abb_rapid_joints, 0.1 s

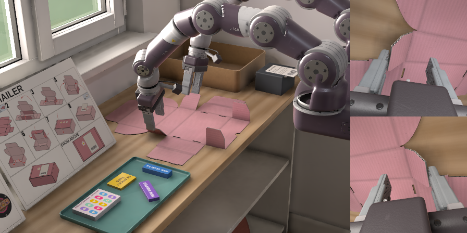R joints 2 59 14 64 27 43 -17, 583 -144 65, 7 30 -95, -8 -95 -30, 61. L joints -2 61 13 61 25 44 -13, 589 106 65, 5 -30 -95, 5 -95 30, 61. Torso joints 696. Base. Camera -238 1553 877, 42 -80 -44, -89 -45 -2
T_ROB_R: MoveAbsJ [2.5,58.9,14.4,63.9,26.5,42.5,-17.0], vmax, fine, tool0;
T_ROB_R: g_MoveTo 61.3;
T_ROB_L: MoveAbsJ [-1.8,60.9,13.3,61.0,25.2,44.0,-12.9], vmax, fine, tool0;
T_ROB_L: g_MoveTo 61.0;
Set_torso [695.8];
Set_base [0.0,0.0,0.0];

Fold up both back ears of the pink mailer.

T_ROB_R: MoveAbsJ [4.1,58.7,15.4,63.1,37.4,46.6,-26.4], vmax, fine, tool0;
T_ROB_R: g_MoveTo 60.0;
T_ROB_L: MoveAbsJ [0.1,60.8,14.3,60.0,36.5,48.0,-23.0], vmax, fine, tool0;
T_ROB_L: g_MoveTo 59.7;
Set_base [0.2,0.0,0.0];
